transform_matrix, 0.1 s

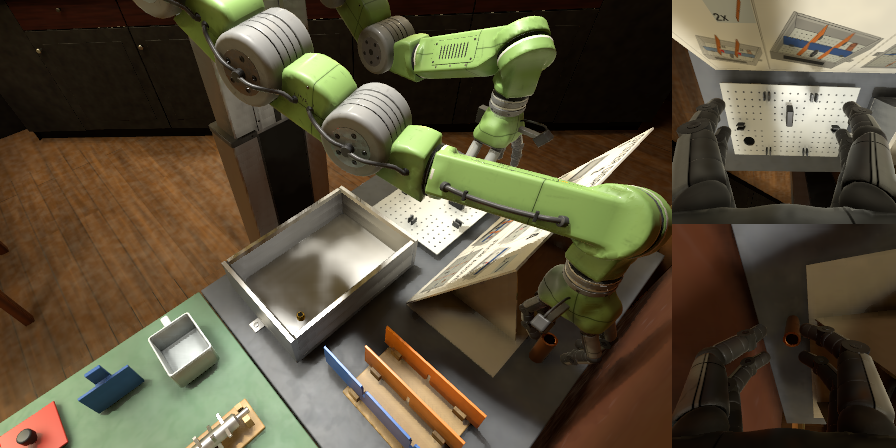R 676 -12 91, 9 4 -99, -99 12 -9, 35, tips 18 -26 146, 18 25 147, -18 25 147, -18 -25 147. L 403 190 134, 0 0 -100, 0 -100 0, 126, tips 18 74 147, 18 -74 147, -18 -74 147, -18 74 147. Base. Camera 676 -422 660, -54 42 -73, 66 75 -6
right matrix: -0.117 -0.989 0.095 0.676 -0.992 0.122 0.040 -0.012 -0.051 -0.089 -0.995 0.091; gripper: 0.035; thumb: 0.018 -0.026 0.146; index: 0.018 0.025 0.147; middle: -0.018 0.025 0.147; ring: -0.018 -0.025 0.147
left matrix: 1.000 0.000 0.002 0.403 0.000 -1.000 0.000 0.190 0.002 0.000 -1.000 0.134; gripper: 0.126; thumb: 0.018 0.074 0.147; index: 0.018 -0.074 0.147; middle: -0.018 -0.074 0.147; ring: -0.018 0.074 0.147
base: 0.000 0.000 0.000

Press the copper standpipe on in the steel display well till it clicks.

right matrix: -0.255 -0.963 0.090 0.677 -0.962 0.262 0.076 -0.005 -0.097 -0.067 -0.993 0.091; gripper: 0.036; index: 0.018 0.026 0.146; middle: -0.018 0.026 0.146; ring: -0.018 -0.026 0.146
